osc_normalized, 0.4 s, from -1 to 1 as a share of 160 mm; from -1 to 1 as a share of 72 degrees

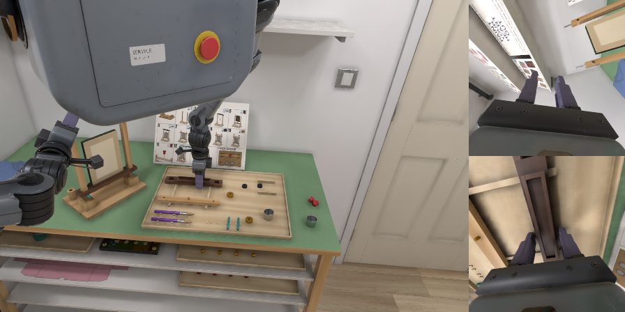R 383 -348 825, 0 0 -100, 74 -67 0, 48. L 322 85 1229, 87 -48 10, 32 40 -86, 36. Base. Camera -492 219 1593, 65 -55 -52, -62 -78 5

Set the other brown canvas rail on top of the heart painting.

[-0.002, 0.003, -0.003, 0.001, 0.008, 0.000, 0.82, 0.000, 0.000, 0.000, 0.000, 0.000, 0.000, 0.23, 0.000, 0.000, 0.000]
